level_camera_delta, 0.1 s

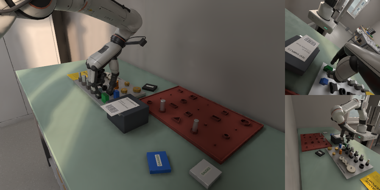R -146 324 648, -1 100 0, -80 -1 -60, 14, tips 21 41 176, 22 93 178, 9 61 105, -14 57 93, -30 55 85. Base. Camera 394, 2 46 89, 100 -3 0

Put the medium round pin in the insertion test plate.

R500496501500500500499t500500500i500499500m500500500r500500500l501500500 B500500500
